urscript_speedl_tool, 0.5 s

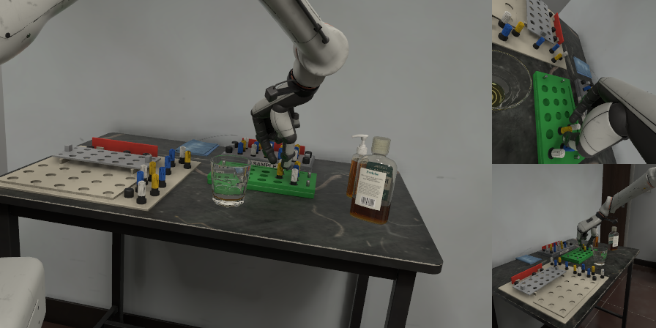R 97 260 985, 22 96 19, -60 -1 80, 9, tips 21 44 177, 22 87 178, 9 62 100, -14 58 89, -31 56 81. Base. Camera 1078, 2 27 96, 100 -9 0

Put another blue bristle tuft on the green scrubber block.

speedl(in_tool([0.151, 0.087, -0.062, 0.01, -0.01, -0.01]), a=5)
rq_move(216)
set_thumb([0.000, -0.005, 0.000])
set_index([-0.001, 0.006, 0.000])
set_middle([0.000, 0.000, 0.007])
set_ring([0.000, -0.001, 0.005])
set_little([-0.001, 0.000, 0.005])
set_base([0.000, 0.000, 0.000])
